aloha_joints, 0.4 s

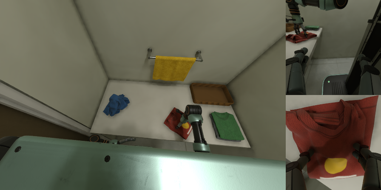R joints -7 7 100 7 -93 39, 380 -277 24, 0 -1 -100, 79 -62 1, 100, tips 0 -59 145, 12 58 147, -12 58 146. L joints -36 14 95 89 -88 -31, 140 88 83, -12 -97 -22, -99 12 0, 126, tips 0 74 146, 12 -73 147, -12 -73 147. Torso joints 842. Base. Head 5 57. Camera 120 7 790, 54 5 -84, 9 -100 0
[-0.628, 0.242, 1.666, 1.556, -1.538, -0.544, 1.00, 0.000, 0.074, 0.146, 0.012, -0.073, 0.147, -0.012, -0.073, 0.147, -0.118, 0.129, 1.741, 0.121, -1.619, 0.684, 0.79, 0.000, -0.059, 0.145, 0.012, 0.058, 0.147, -0.012, 0.058, 0.146, 0.842, 0.000, 0.000, 0.000, 0.087, 0.995]

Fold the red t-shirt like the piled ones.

[-0.628, 0.242, 1.667, 1.555, -1.538, -0.543, 1.00, 0.000, 0.074, 0.146, 0.012, -0.073, 0.146, -0.012, -0.073, 0.147, -0.129, 0.165, 1.742, 0.156, -1.612, 1.004, 0.80, 0.000, -0.060, 0.145, 0.012, 0.058, 0.147, -0.012, 0.058, 0.147, 0.842, 0.000, 0.000, 0.000, 0.088, 0.995]
